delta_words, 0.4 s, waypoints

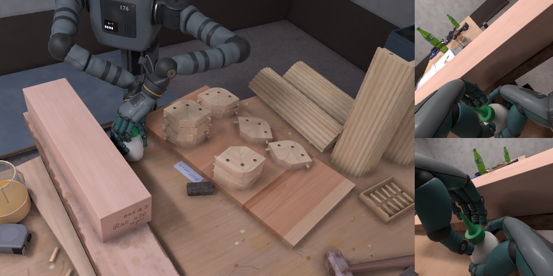R -137 873 898, 49 50 -71, -82 0 -57, 47, tips 20 14 124, 25 74 125, 8 79 125, -10 44 56, -22 42 51. L -143 815 907, 0 100 0, 81 0 58, 40, tips 15 -20 124, 21 -74 125, 4 -75 125, -12 -75 122, -28 -77 109. Camera 921, 7 67 74, 99 -10 0

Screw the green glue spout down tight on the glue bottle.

R right 1 down 7 away 2 tipaway 1 close 15t492532492i497486497m498485496r500499499l500500500 L down 3 close 1t500499500i500501500m500501500r500502500l500501500
